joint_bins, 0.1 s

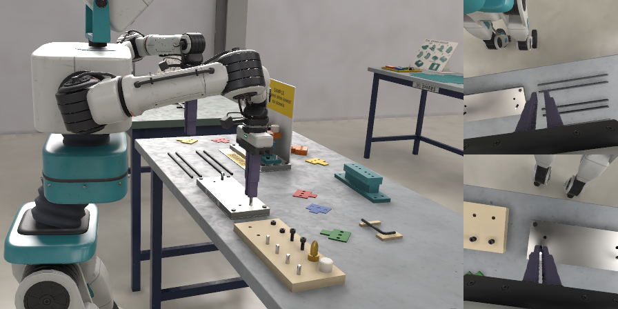R joints 105 12 -112 89 -74 72 -118, 456 -17 59, 1 0 -100, -18 98 0, 7. L joints 112 71 -96 130 -75 96 -110, 330 280 153, 0 0 -100, -17 98 0, 17. Torso joints 365. Base. Camera 110 -1315 546, 21 94 -28, 98 -20 5

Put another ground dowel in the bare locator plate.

128 128 128 128 128 128 128 0 128 128 128 128 128 128 128 33 128 128 128 128
